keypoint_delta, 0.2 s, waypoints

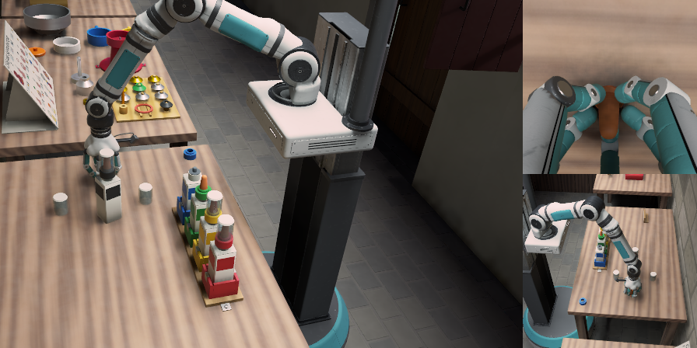R -383 1068 1479, 0 100 0, -55 0 -84, 24, tips 0 -21 147, 20 -6 147, 12 16 147, -12 16 147, -20 -6 147. Base. Camera 1093, 6 56 82, 99 -11 0

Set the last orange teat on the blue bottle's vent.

R500504501489499482511499517t500505500i495502500m496495499r504495499l506502500 B500500500
